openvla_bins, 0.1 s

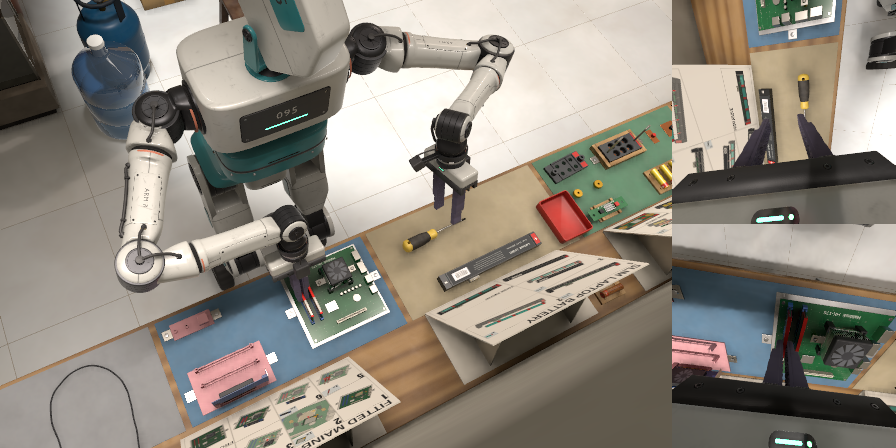R -83 169 1334, 5 66 75, 89 -37 26, 5. L 266 -31 1321, 11 65 75, -53 -60 60, 50. Base. Camera 1335, 9 -42 -90

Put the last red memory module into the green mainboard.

128 129 131 128 128 128 0 128 128 128 128 128 128 101 128 128 128
